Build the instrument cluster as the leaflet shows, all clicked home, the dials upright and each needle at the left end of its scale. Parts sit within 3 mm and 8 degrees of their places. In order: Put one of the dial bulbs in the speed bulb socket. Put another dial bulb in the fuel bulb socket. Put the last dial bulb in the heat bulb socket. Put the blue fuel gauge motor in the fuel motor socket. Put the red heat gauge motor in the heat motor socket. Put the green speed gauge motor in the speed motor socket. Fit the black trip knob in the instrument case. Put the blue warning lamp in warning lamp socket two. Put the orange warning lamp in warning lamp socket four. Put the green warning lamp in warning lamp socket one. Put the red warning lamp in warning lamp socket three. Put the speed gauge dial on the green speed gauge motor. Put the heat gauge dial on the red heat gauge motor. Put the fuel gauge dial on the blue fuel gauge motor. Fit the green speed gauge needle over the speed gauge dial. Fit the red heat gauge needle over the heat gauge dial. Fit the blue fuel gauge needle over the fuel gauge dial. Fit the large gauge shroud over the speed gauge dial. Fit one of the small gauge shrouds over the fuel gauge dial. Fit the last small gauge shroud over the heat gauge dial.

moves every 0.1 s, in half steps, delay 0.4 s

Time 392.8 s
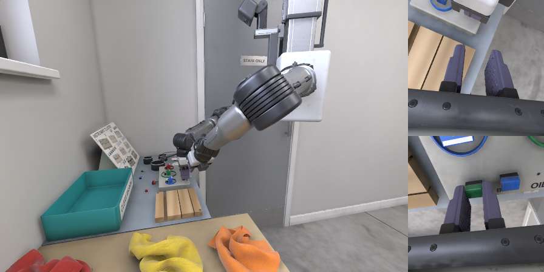C513 R476601461501600500476500597018e528535521 L489578438467570563589500546029e531504344

R511528504
R513532506
R513536506
R515540508
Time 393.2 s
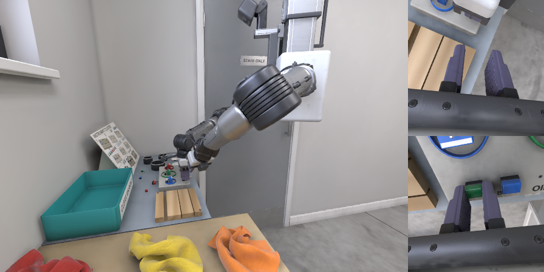C513 R476602461501600499476501597018e528536521 L489578438467570563589501546029e531504344

R506502499500500498500
hold
hold
hold
